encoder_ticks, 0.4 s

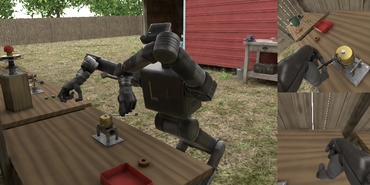R joints 143 71 -116 130 71 -72 106, 481 -264 997, 27 38 -88, 82 -58 0, 24, tips 17 20 106, 16 74 107, 6 43 74, -10 40 66, -21 40 59. L joints 141 -1 -105 112 107 -97 166, 375 -12 959, 16 -8 -98, -48 -88 -1, 1, tips 18 -34 107, 19 -55 108, 7 -44 64, -10 -42 57, -22 -41 52. Torso joints 185. Base. Camera 1068 800 1378, -68 -68 -28, -70 71 -4
3680,2854,726,3522,2852,1230,3257,24,17,20,106,16,74,107,6,43,74,-10,40,66,-21,40,59,3656,2032,849,3319,3262,946,3941,1,18,-34,107,19,-55,108,7,-44,64,-10,-42,57,-22,-41,52,185,0,0,2048

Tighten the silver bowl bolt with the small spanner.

3680,2854,726,3522,2852,1230,3257,24,16,20,107,17,74,107,6,43,74,-10,40,66,-22,40,58,3655,2035,849,3321,3261,947,3940,0,17,-38,105,20,-51,105,7,-45,64,-10,-42,57,-21,-41,52,185,0,0,2048
